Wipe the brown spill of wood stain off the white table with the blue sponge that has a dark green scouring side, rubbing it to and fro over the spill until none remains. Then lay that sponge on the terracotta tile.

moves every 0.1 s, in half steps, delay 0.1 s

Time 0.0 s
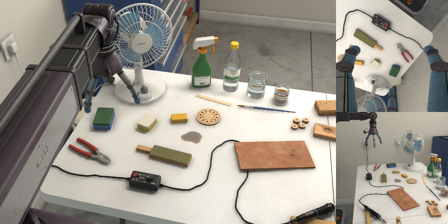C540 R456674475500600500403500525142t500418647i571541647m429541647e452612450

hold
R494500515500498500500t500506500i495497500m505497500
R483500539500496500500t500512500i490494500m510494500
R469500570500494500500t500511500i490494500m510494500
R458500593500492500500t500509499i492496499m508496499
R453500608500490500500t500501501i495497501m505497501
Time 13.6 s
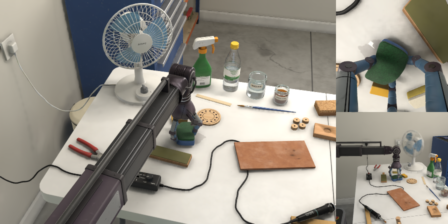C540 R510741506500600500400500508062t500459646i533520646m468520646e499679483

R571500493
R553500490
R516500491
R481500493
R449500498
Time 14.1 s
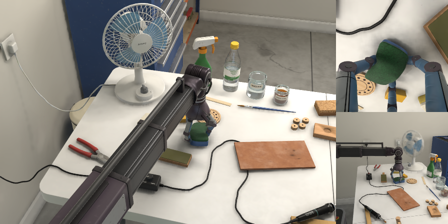C540 R521741505500600500400500508062t500459646i533520646m468519646e510679483

R428500503
R431500508
R447500510
R486500510
R521500506
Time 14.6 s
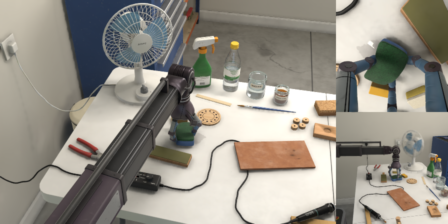C540 R508741506501600500400501508062t500459646i533519646m468519646e498679483

R556500500
R574500496
R569500492
R555500491
R533500493
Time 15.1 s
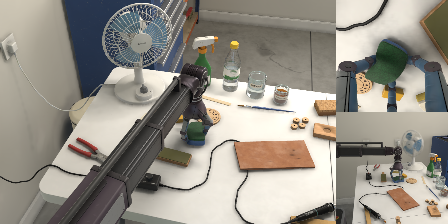C540 R521741505500600500400500508062t500459646i533520646m468520646e509679483

hold
hold
hold
hold
R500490500e502490501
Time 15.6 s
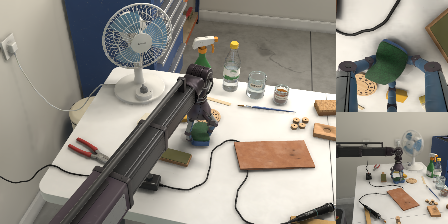C540 R523741505500600500400500508062t500459646i533520646m468520646e511679483

R500474500e502474501
R500456500e502458501
R500450500e502450501
R500456500e502456501
R500472500e502472501
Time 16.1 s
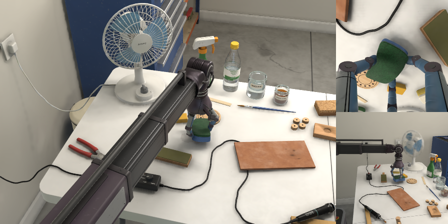C540 R523733505500600500400500508062t500459646i532520646m468519646e511673482

hold
hold
hold
R523500490
R550500481
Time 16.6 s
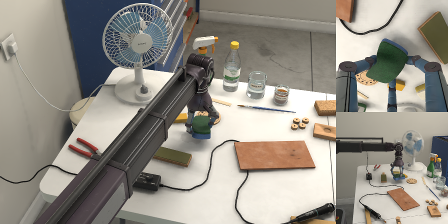C540 R523731505500600500400500508062t500459646i532520646m468519646e511669482

R580500468
R595500463
R605500459
R608500458
R608500458
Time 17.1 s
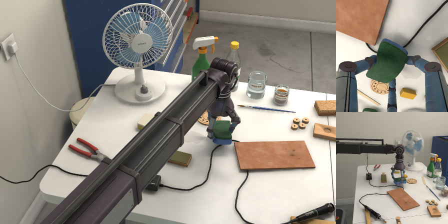C540 R543731497500600500400500508062t500459646i532520646m468519646e527669477

R606500457
R606500457
R608500458
R608500458
R604500458
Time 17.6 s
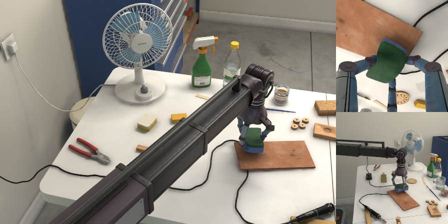C540 R568731487500600500400500508062t500459646i532520646m468519646e549669469

R586500464
R566500474
R537500486
hold
R503500499
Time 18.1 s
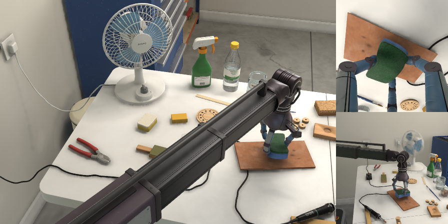C540 R584731480500600500400500508062t500459646i532520646m468519646e566669463

hold
hold
R500506500
R500518500e500518500
R500532500e500532500
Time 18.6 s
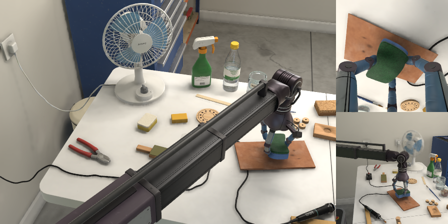C540 R584732480500600500400500508062t500459646i532520646m468519646e566670463

R500538500e500538500
R500532500e500532500
hold
hold
hold
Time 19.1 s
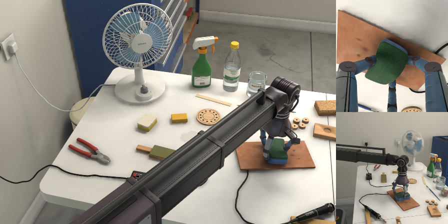C540 R584738480500600500400500508062t500459646i532520646m468519646e566676463

hold
Rt500501500i500499500m500499500
Rt500490501i511505501m489505501
Rt500481501i520511501m480511501
Rt500482500i519510500m481510500
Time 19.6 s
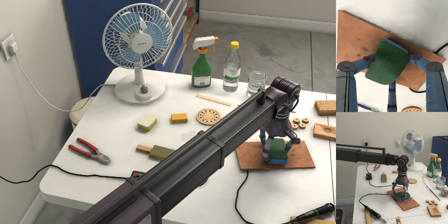C540 R584738480500600500400500508077t500452647i539523647m461523647e566676463

Rt500487499i514507499m486508498
Rt500495499i505503499m494503499
Rt500499500
hold
Rm501500500
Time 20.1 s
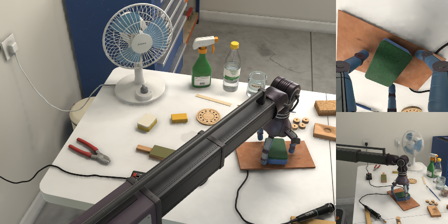C540 R584738480500600500400500508111t500436647i555532647m445532647e566676463

hold
hold
hold
R500494500e500494500
R500480500e500480500
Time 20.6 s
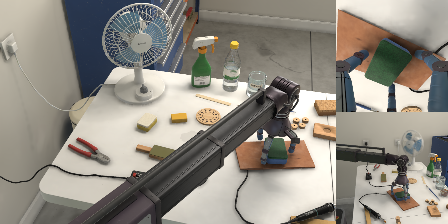C540 R584738480500600500400500508111t500437647i554532647m445532647e566676463

R500462500e500464500
R500446500e500452500
R500434500e500448500
R500436500e500448500
R500434500e500448500
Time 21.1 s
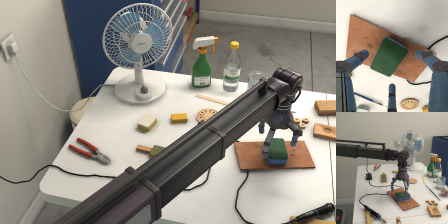C540 R584728480500600500400500508111t500437647i554532647m445532647e566668463

R500436500e500448500
R500436500e500448500
R500440500e500448500
R500448500e500448500
R500466500e500466500
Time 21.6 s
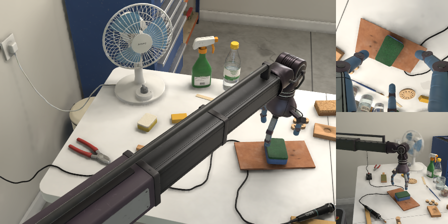C540 R584716480500600500400500508111t500437647i554532647m445532647e566656463

hold
hold
hold
hold
hold
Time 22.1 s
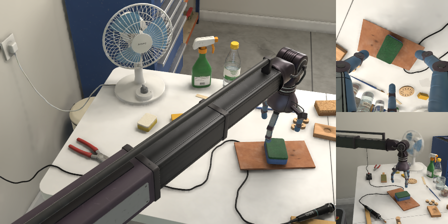C540 R584713480500600500400500508111t500437647i554532647m445532647e566651463

hold
hold
hold
hold
hold
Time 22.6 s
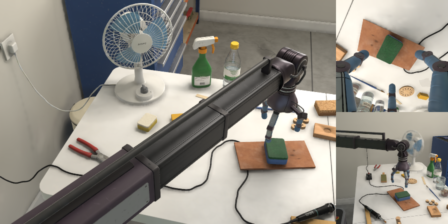C540 R584713480500600500400500508111t500437647i554532647m445532647e566651463

hold
hold
hold
hold
hold
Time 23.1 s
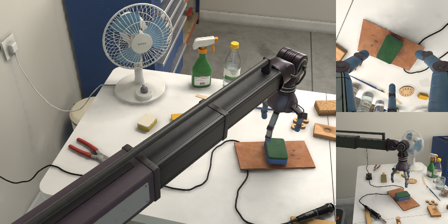C540 R584713480500600500400500508111t500437647i554532647m445532647e566651463

done
